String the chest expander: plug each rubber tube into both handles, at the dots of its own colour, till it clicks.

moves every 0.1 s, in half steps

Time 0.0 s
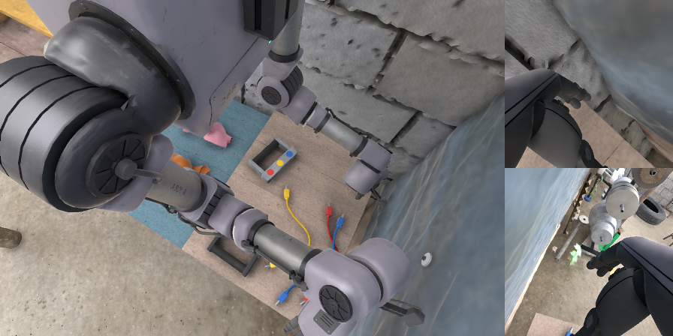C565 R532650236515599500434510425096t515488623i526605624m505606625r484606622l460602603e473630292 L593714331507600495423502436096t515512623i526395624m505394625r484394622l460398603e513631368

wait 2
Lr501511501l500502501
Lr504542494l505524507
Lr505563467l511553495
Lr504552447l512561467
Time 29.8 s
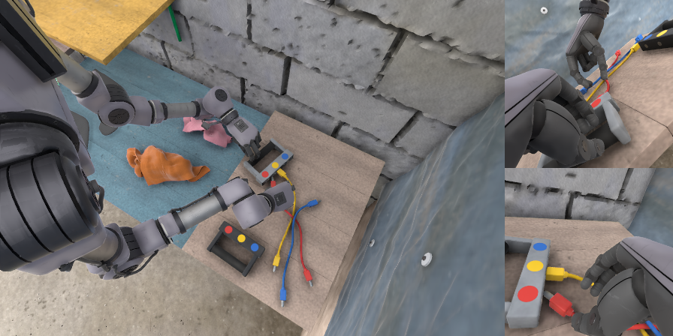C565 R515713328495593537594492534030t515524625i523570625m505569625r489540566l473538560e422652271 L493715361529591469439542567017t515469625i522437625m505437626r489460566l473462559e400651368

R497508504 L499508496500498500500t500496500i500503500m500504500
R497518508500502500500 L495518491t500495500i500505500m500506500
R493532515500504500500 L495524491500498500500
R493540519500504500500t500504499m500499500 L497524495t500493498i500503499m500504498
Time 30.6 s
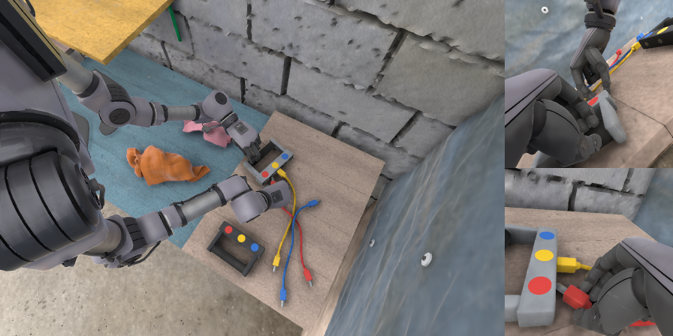C565 R514722333497593537595491531017t515530624i522563625m505561625r489540566l473538560e423652276 L493718360531590468438544565010t515463623i522439625m505437626r489460563l473462557e401651368

Rt500499500i500501500m500496500 Lr500499498l500499498
R492506497t501511496i500495498m500497498r500500499l500500499 Lt501496499r500499499l500499500
Rt503523492i499488496m500492496r500500497l500500497
Rt504532486i499482494m500487494 Lr500500501
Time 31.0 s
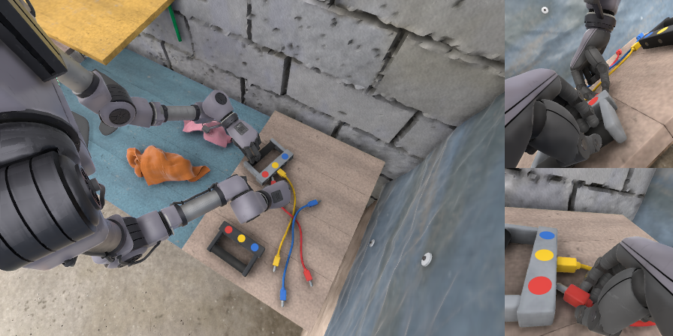C565 R514722333497593537595491531012t515534623i522563625m505559624r489540564l473538558e423652276 L493718360531590468438544565010t515463623i522439625m505437626r489459562l473461556e401651368

Rt504529487r500500497
Ri498481493m500487494r500500497l500500498
Rt504527488l500500498
Rr500500497l500500498
Rr500501497l500500498
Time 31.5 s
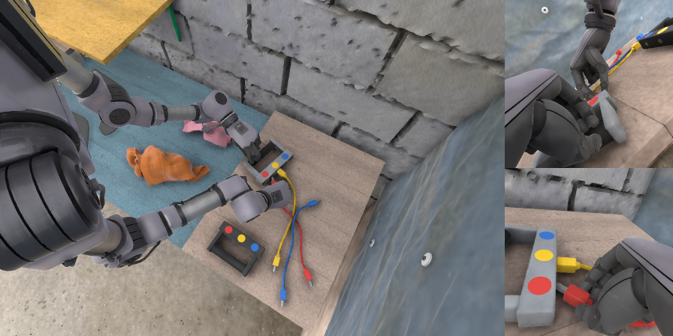C565 R514722333497593537595491531011t515535623i522563625m505559624r489540560l473538555e423652276 L493718360531590468438544565010t515463623i522439625m505437626r489459562l473461556e401651368

R499500494
R502498490500496500500t503526489r500501497l500501498
R508494489500488500500
R512494488500480500500t504518493i499486495m500491495r500501498l500501498
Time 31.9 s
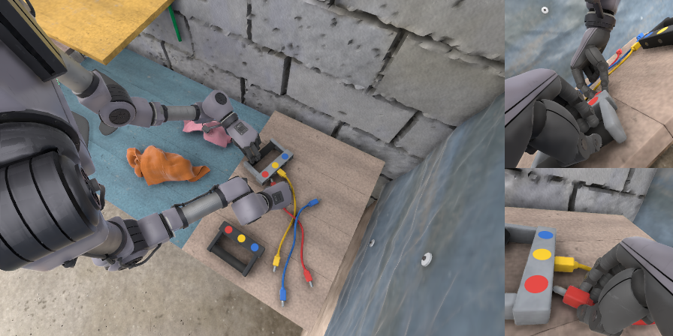C565 R514722332496593537594491532011t513535623i522562625m505559624r488542557l473538553e424653274 L493718360531590468438544565010t515463623i522439625m505437626r489459562l473461556e401651368

R516494491500472500500t505516495i499488496m500492496
R514496492500466502500t505515495r500501499l500501499
R513496496500462502500t504517494i499487496l500501499
R513498496500462500500t504521492i499486495m500491496l500501499
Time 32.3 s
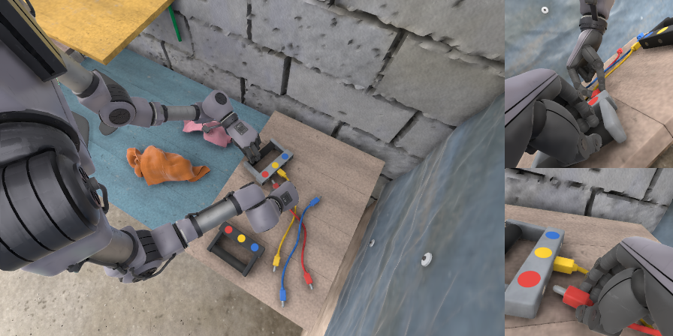C565 R517721330487593535584492554011t514534623i522562625m505559624r488543555l472540551e433654268 L493718360531590468438544565010t515463623i522439625m505437626r489459562l473461556e401651368

R509498497502464500500t505525490i499484494m500489495
R506498499502468500500t505527488i499483493m500488494
R499500504500476500500t506528488i498481493m500486494
R492502509500486502500t505524491i499483494m500488495
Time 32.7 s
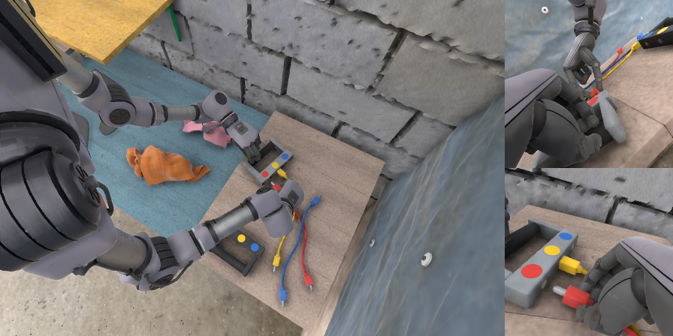C565 R519721330480593531570491571011t513535623i522562625m505559624r488543555l472540551e442654265 L493718360531590468438544565010t515463623i522439625m505437626r489459562l473461556e401651368

R491502507500494502500t505518494i499486496m500491496
Ri499487496
Rt505517495i499488496m500493497
Rt504516495i499489496m500494497
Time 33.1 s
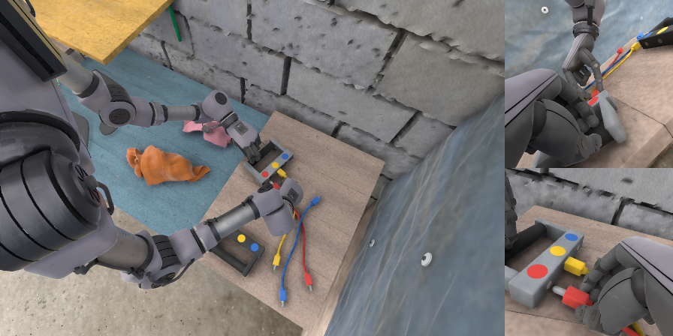C565 R518721331479593531568491573011t514533624i522562626m505558625r488543555l472540551e443654266 L493718360531590468438544565010t515463623i522439625m505437626r489459562l473461556e401651368

Rt504515495
R496500501498502498500t503514495i499490496m500495497
R493498505496504497500t504516495i499488496m500494497 L492522497
R488498510496504497500t504521492i499486495m500492496
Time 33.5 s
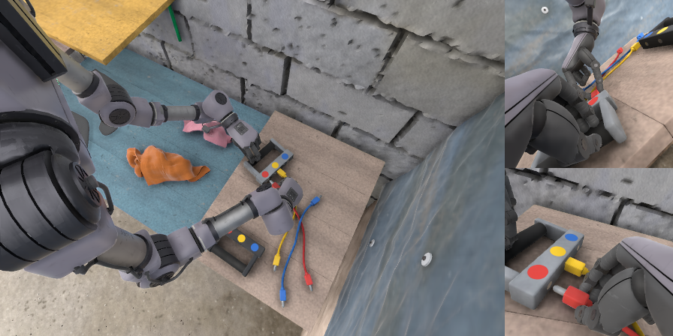C565 R518721331480593530569491572012t515533624i522562625m505558624r488543555l472540551e441654267 L493718360531590468438544565010t515463623i522439625m505437626r489459562l473461556e401651368

R486500512
R482502511500502500500t504522492m500491496
R482502511502504502500i499485495 L495522495
R482502511504508503500t505523491m500490495 L495522493
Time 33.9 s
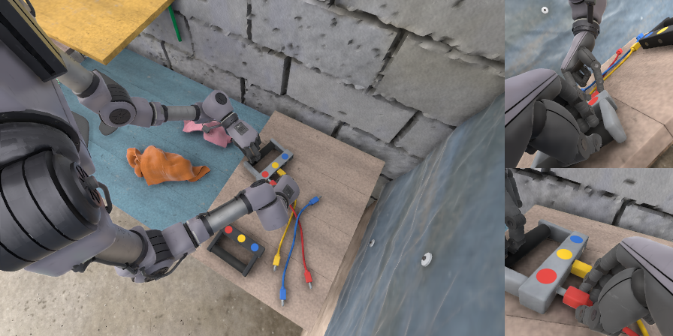C565 R515720334481594530570492570011t514534624i522562625m505558625r488543555l472540551e438654269 L494718360531590468439544565010t515463623i522439625m505437626r489459562l473461556e401651368

R480502513505510505500t506526489i499483493m500488494 L497522491
R480504511505510505500t506529488i498482493m500487494
R478504512505510505500t507531487i498481492m500486493 L498522489
R473506516503508505500 L498522489
